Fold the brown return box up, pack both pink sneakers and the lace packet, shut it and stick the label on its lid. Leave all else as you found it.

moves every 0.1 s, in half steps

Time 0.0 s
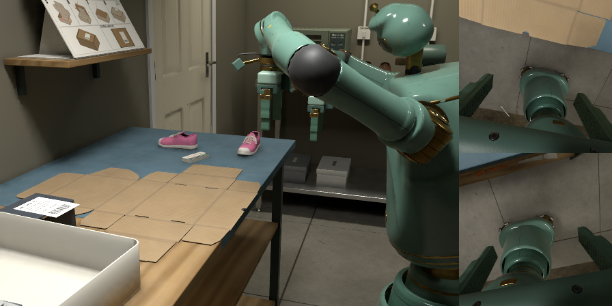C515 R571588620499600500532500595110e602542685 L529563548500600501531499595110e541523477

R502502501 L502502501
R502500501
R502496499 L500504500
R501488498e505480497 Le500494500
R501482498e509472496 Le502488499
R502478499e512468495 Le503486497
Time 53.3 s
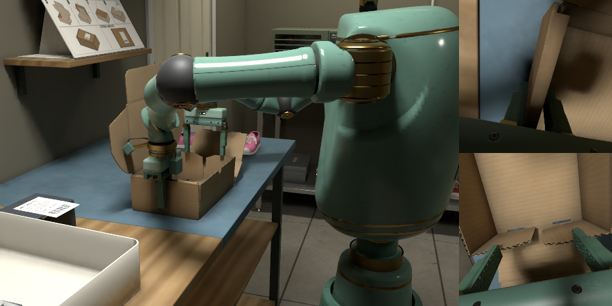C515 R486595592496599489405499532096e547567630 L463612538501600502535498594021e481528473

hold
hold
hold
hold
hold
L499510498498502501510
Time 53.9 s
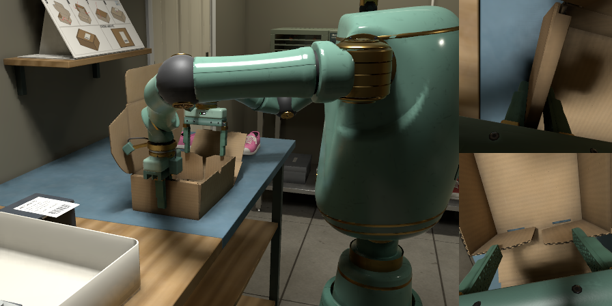C515 R486595592496599489405499532096e547567630 L463612538500600501535499594020e481528473

hold
hold
hold
hold
L498502499500500500490
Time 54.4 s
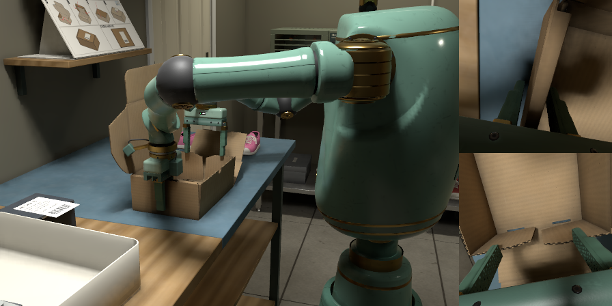C515 R486595592496599489405499532096e547567630 L463613537500600500536500593030e481528474

hold
hold
hold
hold
L498502499498500501490
L498500499498500501490
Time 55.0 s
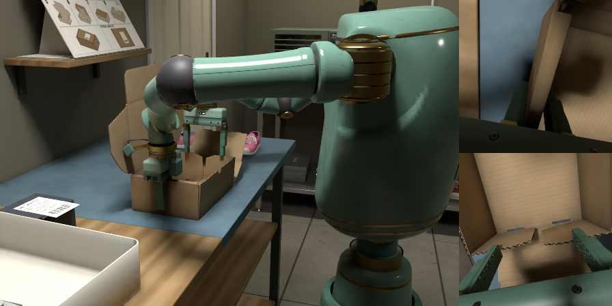C515 R486595592496599489405499532096e547567630 L463613537500600501535499594020e481528473

L500500500498500499490
L500500500500500500490
L499502502499500502491
L499504502498500501492
L501504504498502499493
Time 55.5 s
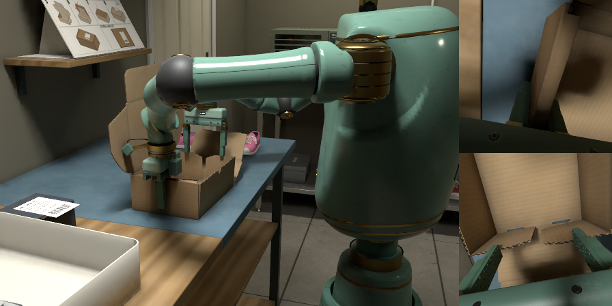C515 R486595592496599489405499532096e547567630 L462612537500600500535500594014e481528473

L501502504500502500493
L503502505500500500494
L503502505500500500495
L503504505500500500497
L500506500
L501510498
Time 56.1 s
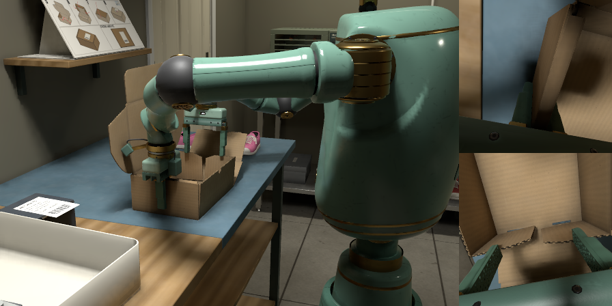C515 R485595592496599489405499532096e547567630 L462612537500600500535500594009e481528473

L501520498
L501532498
L501538498
L501540498
L501536498
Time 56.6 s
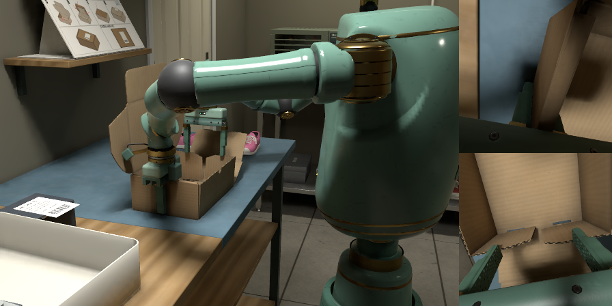C515 R486595592496599489405499532095e547567630 L462615537499600501535500594009e481531473

L503538497
L503540497
hold
hold
hold
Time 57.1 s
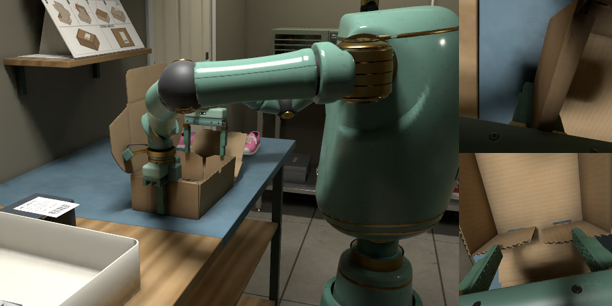C515 R486595592496599489405499532095e547567630 L462616537499600501535500594009e481531474

hold
R508464500495512497493 L503526497499502498497
R518420501491526494500e490432547 L503514497
R524408510488538491493e496422555 L503512497
R529428516483544487500e510436550
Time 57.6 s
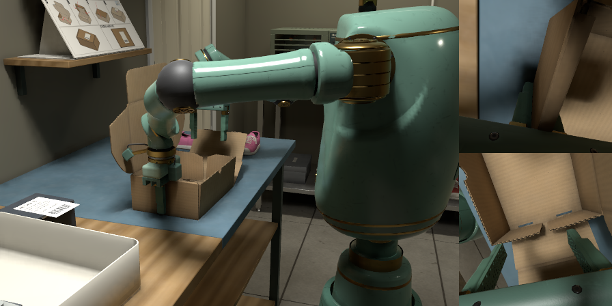C515 R489582593497599484412505547083e547557637 L462616537499600501535500594009e481530473

R527448522481548485493e523452547
R526458526481548485500e530462543
R526466527483548485493
R526470527483548487500
R524478533481548487497
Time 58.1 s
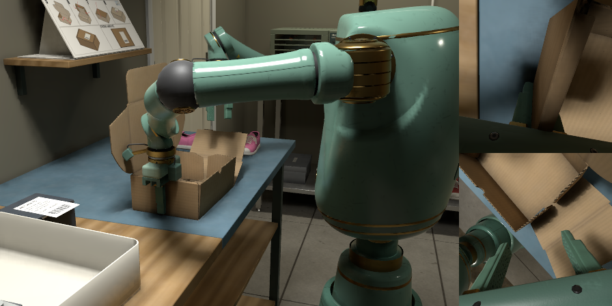C515 R497570600499595469441524577069e555548649 L462615537499600500535500594009e481530473

R522486541481548487500
R519502553483548487500
R516520566483548487500e565506528
R513540584483548485500e569516522
R510556594483548485500
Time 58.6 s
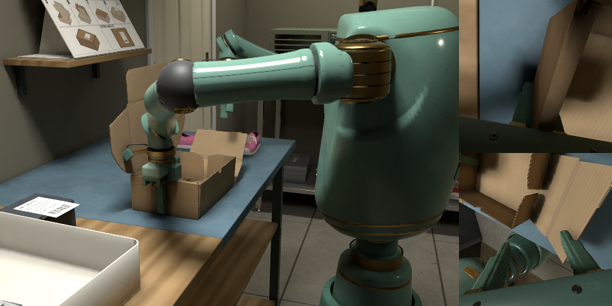C515 R502572616492589455483543588066e572548657 L462615537499600500535500594009e481531473

R509562598483546487500
R511560598483546487500
R511560600485548488500
R510558594487546488500
R505538559491528494500
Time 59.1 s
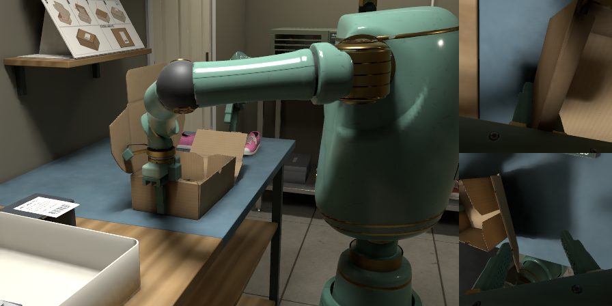C515 R504587642481582447525557579066e585550659 L462615537499600500535500594009e481531473

R501516521
hold
hold
R501502498
hold
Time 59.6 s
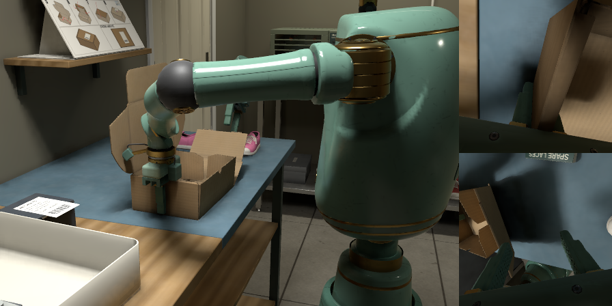C515 R505588645480582446528557577066e586551659 L462615537499600500535500594009e481531473

R496522491
R490556475500502500500
R487574463
R486564465
R485524463
